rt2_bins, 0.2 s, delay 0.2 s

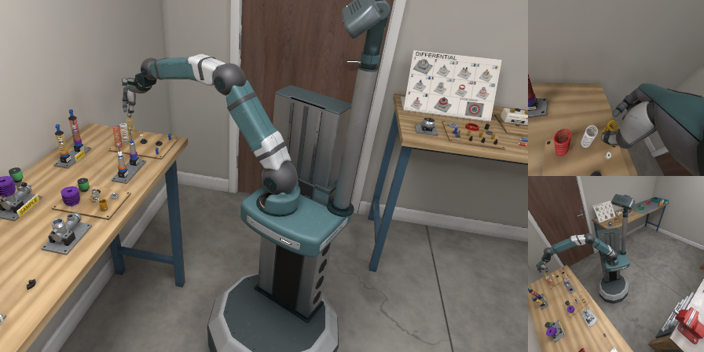R 113 -696 118, 27 -10 -96, -33 -95 0, 20, tips 15 22 124, 16 71 126, 7 44 74. Base. Camera 968 582 790, -68 -49 -54, -61 79 6

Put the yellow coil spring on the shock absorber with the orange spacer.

0 127 127 121 128 130 128 201 128 128 128 128 128 128 128 128 128 128 128 128
